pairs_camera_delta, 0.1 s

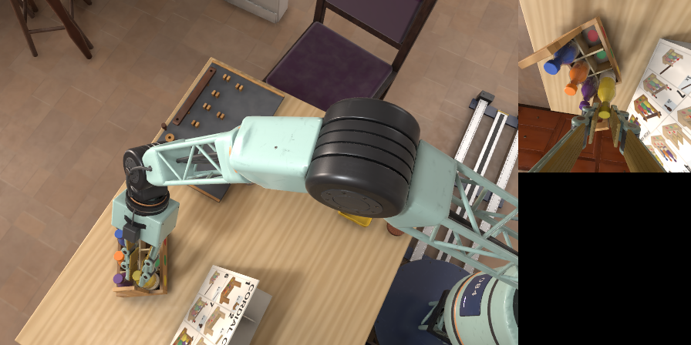R -296 246 1059, -24 77 59, 90 40 -16, 23. Base. Camera 1276, 0 -33 -94

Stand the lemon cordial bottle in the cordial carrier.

position x=+0 y=+6 z=+17 rotation rx=+0.0 ry=+0.0 rz=+0.1 grip=-9 | base forward=+0 left=+0 turn_left=+0.0
